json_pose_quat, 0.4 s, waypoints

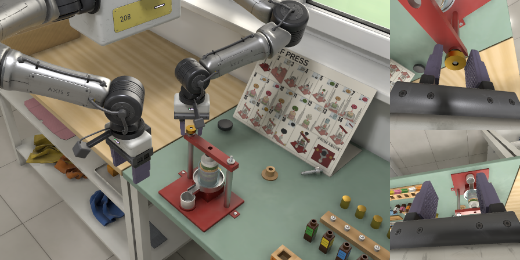R 471 -341 326, 0 0 -100, -100 0 0, 60. L 350 -50 205, 0 0 -100, -68 -73 0, 36. Base. Camera 1067 -728 994, -56 54 -63, 68 73 2
{"right": {"position": [0.471, -0.341, 0.326], "rotation": [0.001, 0.708, -0.707, 0.000], "gripper": 0.060}, "left": {"position": [0.350, -0.050, 0.205], "rotation": [0.000, 0.931, -0.365, 0.001], "gripper": 0.036}, "base": [0.000, 0.000, 0.000]}

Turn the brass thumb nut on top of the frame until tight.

{"right": {"position": [0.471, -0.341, 0.327]}, "left": {"rotation": [0.000, 0.995, 0.095, 0.001]}}
